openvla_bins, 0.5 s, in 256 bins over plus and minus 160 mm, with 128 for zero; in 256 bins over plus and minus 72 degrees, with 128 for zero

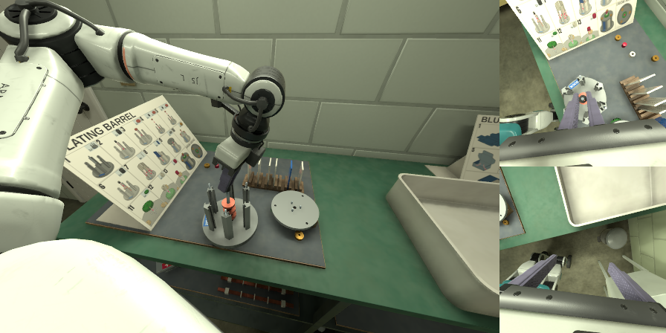R 462 162 118, 0 79 62, 85 33 -42, 128. L -63 46 442, -33 62 71, 47 -54 70, 18. Head 32 38. Camera 490, 0 -79 -62

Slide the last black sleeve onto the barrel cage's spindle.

128 128 128 128 128 128 255 128 157 151 128 128 128 25 128 128
